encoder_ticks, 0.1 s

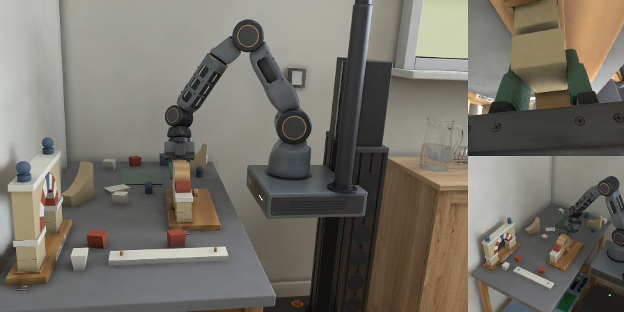R joints 11 24 124 34 42 51, 423 1 82, 0 38 -92, -100 0 0, 40. Torso joints 466. Base. Camera 504 1375 510, -18 -95 -25, -98 17 5
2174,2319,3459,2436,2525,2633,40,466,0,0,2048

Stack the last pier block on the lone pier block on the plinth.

2170,2332,3458,2449,2517,2623,30,466,0,0,2048
